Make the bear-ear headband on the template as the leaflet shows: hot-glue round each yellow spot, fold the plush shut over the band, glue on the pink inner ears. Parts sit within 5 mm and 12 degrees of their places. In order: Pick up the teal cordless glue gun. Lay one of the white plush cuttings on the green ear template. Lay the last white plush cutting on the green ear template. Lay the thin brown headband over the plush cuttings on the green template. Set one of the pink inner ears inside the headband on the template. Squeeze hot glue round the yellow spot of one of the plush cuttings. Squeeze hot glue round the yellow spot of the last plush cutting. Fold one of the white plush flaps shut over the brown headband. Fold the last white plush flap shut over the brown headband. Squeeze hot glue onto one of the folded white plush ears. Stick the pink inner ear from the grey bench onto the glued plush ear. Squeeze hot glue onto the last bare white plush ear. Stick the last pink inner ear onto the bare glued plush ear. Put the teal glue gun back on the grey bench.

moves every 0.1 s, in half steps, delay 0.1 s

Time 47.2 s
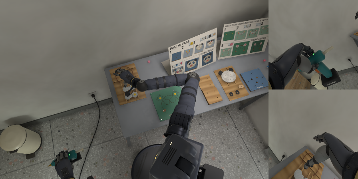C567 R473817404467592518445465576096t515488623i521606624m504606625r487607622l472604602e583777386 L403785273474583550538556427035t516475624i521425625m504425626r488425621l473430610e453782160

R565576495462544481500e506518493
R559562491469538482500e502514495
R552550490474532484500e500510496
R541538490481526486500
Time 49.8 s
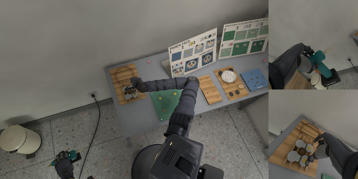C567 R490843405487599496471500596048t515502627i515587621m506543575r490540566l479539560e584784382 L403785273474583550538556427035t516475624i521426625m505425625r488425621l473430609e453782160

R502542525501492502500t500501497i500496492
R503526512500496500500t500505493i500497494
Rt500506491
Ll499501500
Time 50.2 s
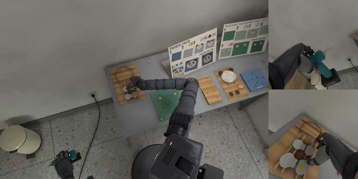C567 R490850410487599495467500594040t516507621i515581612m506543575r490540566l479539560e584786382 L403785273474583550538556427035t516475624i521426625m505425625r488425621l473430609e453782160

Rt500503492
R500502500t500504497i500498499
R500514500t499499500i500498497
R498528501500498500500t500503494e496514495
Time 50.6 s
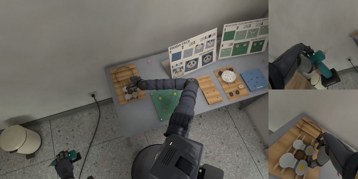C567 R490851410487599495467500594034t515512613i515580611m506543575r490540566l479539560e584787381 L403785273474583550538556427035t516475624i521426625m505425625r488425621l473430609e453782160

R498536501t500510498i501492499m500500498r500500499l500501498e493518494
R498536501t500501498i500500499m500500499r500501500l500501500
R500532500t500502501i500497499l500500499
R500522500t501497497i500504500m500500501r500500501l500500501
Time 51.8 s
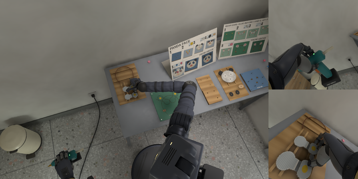C567 R489860410487599495466501594027t516518606i516576608m506543574r490540567l478539560e582792379 L403785272474583550538556427035t516475624i521426625m505425625r488425621l473430609e453782160

Rt501504500i501495500
R500500500t500501500i500499499r500500499
Rt500503499i500497498m500500498r500500498l501500498
Rt500505499i500495498m500500497r500500497
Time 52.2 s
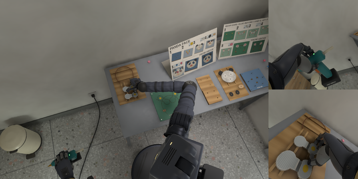C567 R489860411487599495466500594025t516519607i517574608m506543574r490540566l478539560e583792379 L403785273474583550538556427035t516475624i521426625m505425625r488425621l473430609e453782160

R500500500t501506499m500500497r500500497l501500497
R500488500t501506499i501494499m500500497r500500497
R500474500m500500497r500500497l501500497
R503454501501494502500m500500497r500500497
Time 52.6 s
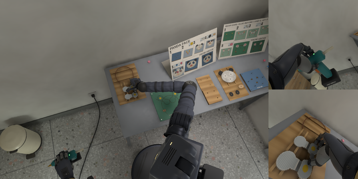C567 R489858411487599495466500594024t516520607i517573607m506544570r490540562l479539557e583791380 L403785273474583550538556427035t516475624i521426625m505425625r488425621l473430609e453782160

R506438500500486500500t501507498m500500497r500500497l500500498 Lm500511496r500506499l501500500
R514440497500474500500i501493498m500500497r500500497l500500498
R518456491500466500500e528418517
R521470487498462501500t500507498m500500497r500501498l500501498e538452498
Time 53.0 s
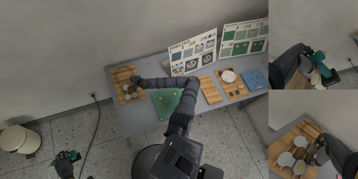C567 R491847410487599494453500588024t517520607i517573607m506544566r490540559l479540554e588775384 L403785273474583550538556427035t516475624i521426625m504425625r487425621l473430609e453782160

R525476488498462501500e541484484
R528482489500464500500e544490480 Ll500502500
R528484489500466500500m500501498r499501499l500501499e537498479
R528486489500468500500e535510475
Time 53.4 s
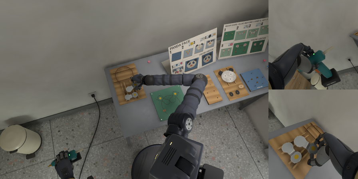C567 R496842407489599490431500572024t516520607i517573607m506544564r490541558l479541552e596773380 L403785273474583550538556427035t516475624i521426625m504425625r487425621l473430609e453782160

R528488489500470500500e533514474
R528490489500470500500r500501499l500501499e528518474 Ll500499500
R528492489500470500500e524516475
R532494487500468500500e524520473
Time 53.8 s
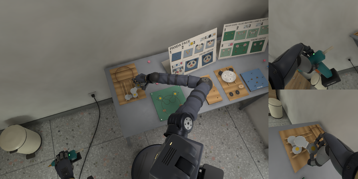C567 R502840405492599488417500555024t516520607i517573607m506545562r490542556l478542551e603776374 L403785273474583550538556427035t516475624i521426625m504425625r487425621l473430609e453782160

R533494485500466500500e520520475 Ll500501500
R533494485500464500500e518530471
R535496486500462500500e513542467
R541496484500458500500e509550464
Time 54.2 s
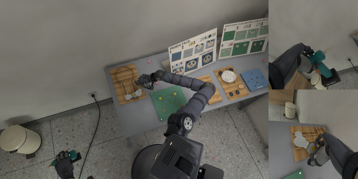C567 R509839402495599486406500533024t516520607i517573607m506545562r490542556l478542551e607783368 L403785273474583550538556427035t516475624i521426625m504425625r487425621l473430609e453782160

R544498480500454500500e506538472
R547500477500450500500e506518483
R550502475500446500500
R557506475499442498500
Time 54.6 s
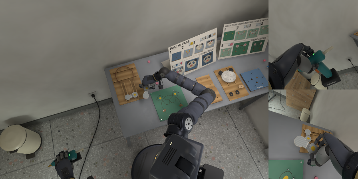C567 R519838397499599486400499499024t516520607i517573607m506545562r490542556l478542551e609788363 L403785273474583550538556427035t516475624i521426625m504425625r487425621l473430609e453782160

R559510474499438498500
R559514474499436498500
R557518475500436500500e494506502
R553524476502436499500e492510501
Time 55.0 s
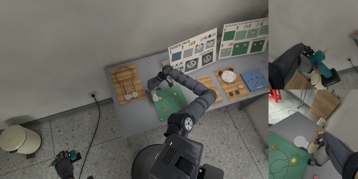C567 R531841392506599487411499455024t516520607i517573607m506545562r490542556l478542551e609788363 L403785273474583550538556427035t516475624i521426625m504425625r487425621l473430609e453782160

R551532477501436497500
R542542481499440498500
R531552485499446498500
R519556493499462498500
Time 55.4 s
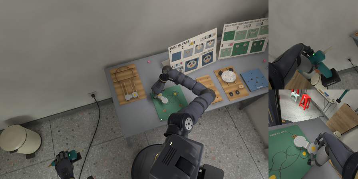C567 R541848387511599491439499421024t516520607i517573607m506545562r490542556l478542551e606788365 L403785273474583550538556427035t516475624i521426625m504425625r487425621l473430609e453782160

R507554497500482500500
R502536499
R502514499502500499500
hold
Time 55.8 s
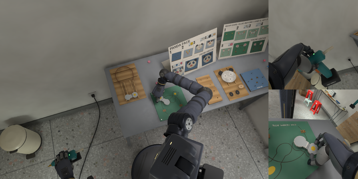C567 R543858387512599492450499414024t516520607i517573607m506545562r490542556l478542551e604789367 L403785273474583550538556427035t516475624i521426625m504425625r487425621l473430609e453782160

hold
R501506504500496500500
R506512509500492500500 Lt501459482i499525494m500511497r501506499
R507516508500492500500
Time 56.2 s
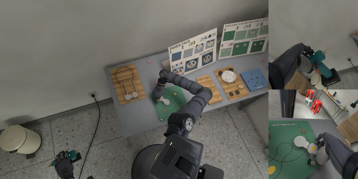C567 R543859387513599493452500413024t516520607i517573607m506545562r490542556l478542551e603789368 L403785273474583550538556427035t516475624i521426625m504425625r487425621l473430609e453782160

R504518505
R503512503500498500500
hold
hold
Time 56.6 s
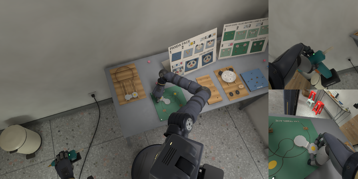C567 R544861388513599493454500411024t516520606i517573608m506545562r490542556l478542551e602790368 L403785273474583550538556427035t515475624i521426626m504425625r488425621l473430609e453782160

hold
Rt500504499i500497499
Rt501500500i500499500
Rt500498500i500501500
Rt499497500i500503500
Rt498496501i499504500
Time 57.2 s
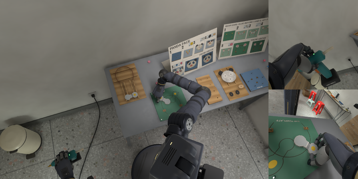C567 R544861388513599494454500411026t517519606i516574608m506545562r490542556l478542551e602790368 L403785273474583550538556427035t515475624i521426626m504425625r488425621l473430609e453782160

Rt499494504i499506504m500499503r500499502l500499501
Rm500499507r500497503l501498505
Rm500498507r500499506l500499503
Rm500500506l501498506
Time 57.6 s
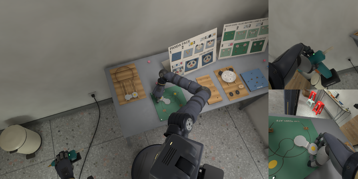C567 R544861388513599494454500411032t515514609i516580611m506543567r490540559l478540554e602790368 L403785272474583550538556427035t515475624i521426626m504425625r488425621l473430609e453782160

Rm500500505r500500503
Rt499498501i499502500m500501504r500500502
R502502499t499497501r500500502l500500502
R502490499r500500502
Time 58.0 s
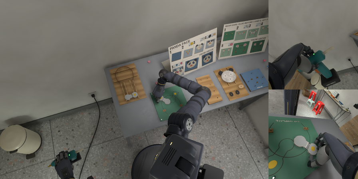C567 R544861388513599494454500411033t515514610i515580611m506543573r490540563l479539558e602790368 L403785272474583550538556427035t515475624i521426626m504425625r488425621l473430609e453782160

R501468502t500497501r500500502
R496448501498512501500t500499500i500499500r500500502
R488440503498534501500t500501500e524488486
R477446503500552500500
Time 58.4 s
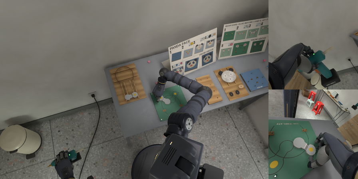C567 R543853388512599492448500414036t515511611i515581611m506544574r490540566l478539559e606787366 L403785273474583550538556427035t515475624i521426626m504425625r488425621l473430609e453782160

R465458505500562500500
R458468508500566500500
R452476509500566500500
R449480508500566500500
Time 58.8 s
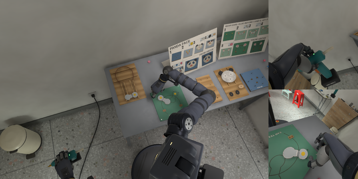C567 R535845390508599488416500446035t515513611i515581611m506544574r490540566l478539559e609791361 L403785273474583550538556427035t515475624i521426626m504425625r488425621l473430609e453782160

R447484508500566500500
R449486508501566502500
R451490507501562502500e507510484
R453494506501558502500
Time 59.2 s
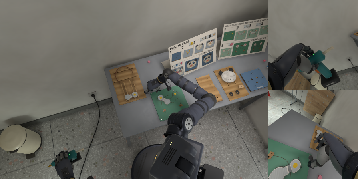C567 R524841391501599485400500492035t515513611i515581611m506544574r490540566l478539559e611794357 L403785273474583550538556427035t515475624i521426626m504425625r488425621l473430609e453782160

R455498505500556500500
R457498506500552500500
R459500506500550500500
R461502505500550500500
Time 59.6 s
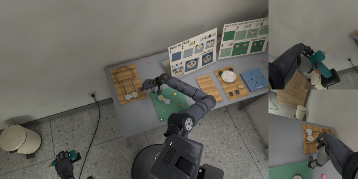C567 R514841393496599486405500531035t515513611i515581611m506544574r490540566l478539559e609797356 L403785273474583550538556427035t515475624i521426626m504425625r488425621l473430609e453782160

R461504505503550501500
R461506505503552501500
R459510506500556500500
R459516506500560500500e438566480
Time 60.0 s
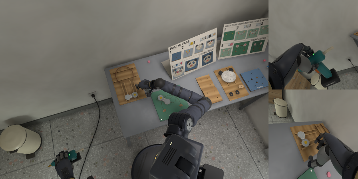C567 R505842394491599489423500564035t515513611i515581611m506544574r490540566l478539559e601806355 L403785273474583550538556427035t515475624i521426626m504425625r488425621l473430609e453782160

R459524506500562500500
R465528503502560499500
R477532503502552499500
R487526501502534499500
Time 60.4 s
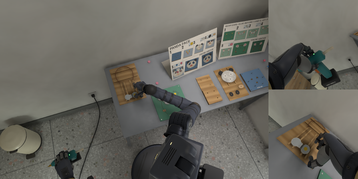C567 R497847395487599494458500591035t515513611i515581611m506544574r490540566l478539559e587819348 L403785273474583550538556427035t515475624i521426626m504425625r488425621l473430609e453782160

R496512500500516500500
hold
hold
hold
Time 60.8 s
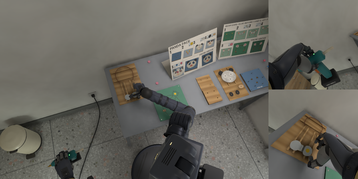C567 R496850395486599495468500595035t515513611i515581611m506544574r490540566l478539559e584822347 L403785273474583550538556427035t515475624i521426626m504425625r488425621l473430609e453782160

hold
R497516497500494500500t501502498i501499499
R493532494500490500500t501505500i501496499r500500499
R493538492500492500500t501502497i501498497r500500501
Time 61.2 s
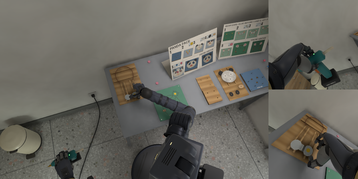C567 R495853395487599495465500594032t515514610i516579610m506544574r490540566l478539559e585822346 L403785273474583550538556427035t515475624i521426626m504425625r488425621l473430609e453782160

R495534493501494502500t500504500i500495499m500500499r500500499
R497528497501496502500t500499498i500501499m500500501r500500501
R499522498
Rm500500501
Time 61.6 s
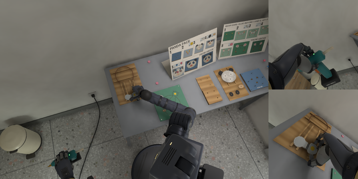C567 R494860394487599495462500592030t516516608i516578609m506544574r490540566l478539559e585822344 L403785273474583550538556427035t515475624i521426626m504425625r488425621l473430609e453782160

hold
R500500500
hold
Rt500503499i500496499
Rt501505499
hold
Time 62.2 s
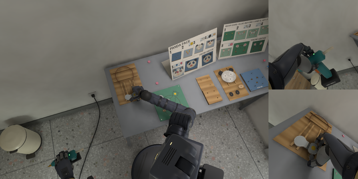C567 R494860394486599495462500592027t516517607i516576608m506544575r490540567l478539559e585823344 L403785273474583550538556427035t515475624i521426626m504425625r488425621l473430609e453782160

Rt501505500i501495500
Rt500499500i500499500
Rt500502499i501497499m500500499r500500499
Rt500504499i501495498m500500497r500500497l501500497
